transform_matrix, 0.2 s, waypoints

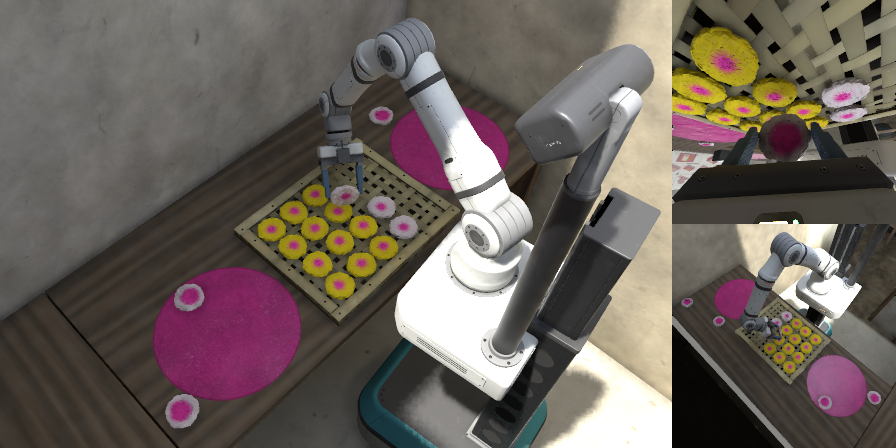R 466 -15 99, -50 47 -73, -64 -77 -6, 75. Base. Camera -155 822 1360, 36 -47 -80, -79 -62 1
matrix: 0.585 -0.639 -0.499 0.466 -0.436 -0.767 0.471 -0.015 -0.684 -0.058 -0.727 0.099; gripper: 0.075
base: 0.000 0.000 0.000

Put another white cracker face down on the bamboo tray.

matrix: 0.459 -0.719 -0.523 0.463 -0.439 -0.695 0.570 -0.045 -0.773 -0.032 -0.634 0.088; gripper: 0.072
